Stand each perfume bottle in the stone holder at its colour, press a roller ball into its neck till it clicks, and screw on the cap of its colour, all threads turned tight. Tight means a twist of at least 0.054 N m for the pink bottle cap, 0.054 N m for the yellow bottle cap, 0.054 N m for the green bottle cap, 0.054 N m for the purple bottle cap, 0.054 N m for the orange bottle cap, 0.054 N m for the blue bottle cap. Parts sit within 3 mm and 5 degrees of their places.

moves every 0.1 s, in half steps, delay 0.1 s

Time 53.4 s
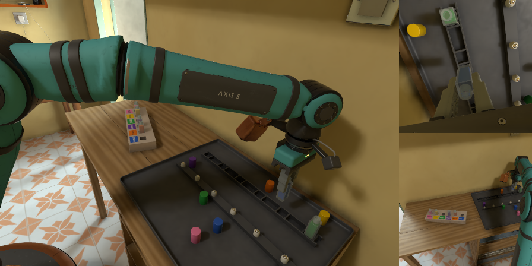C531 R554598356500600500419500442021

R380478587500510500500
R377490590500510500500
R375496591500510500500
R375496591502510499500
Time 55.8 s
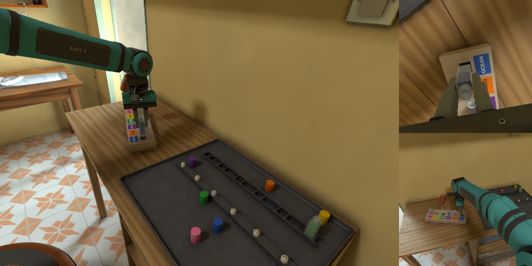C531 R448603434500600500405500469021

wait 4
R500496497
R502498496
hold
R500498497
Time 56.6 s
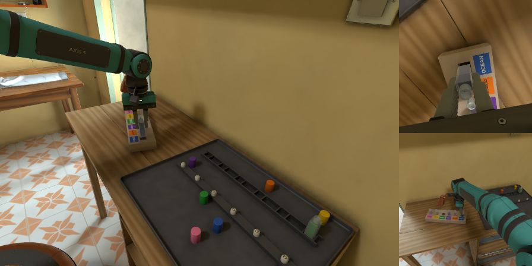C531 R448604434501600500405501469021

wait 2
R499504498
R499510498
R499520498
R499526498
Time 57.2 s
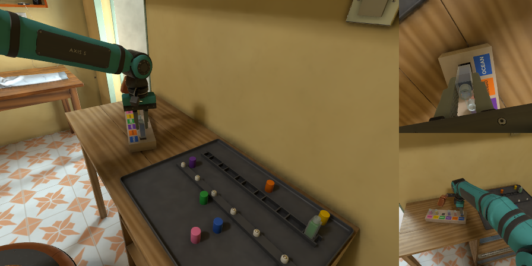C531 R448604434501600500405500469021

R499530498
R499532498
R499528498
R499522498
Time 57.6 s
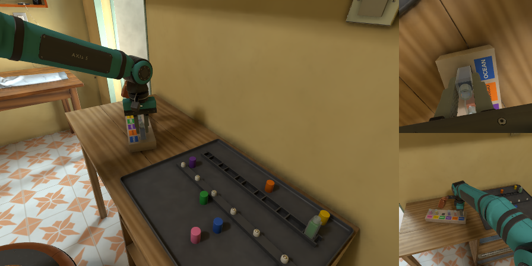C531 R448609434500600500405500469021

hold
R499504498
hold
hold
R499500498498500501513
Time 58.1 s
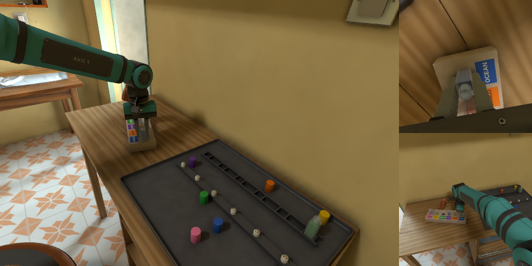C531 R448612434501600500405501469021

hold
hold
hold
hold
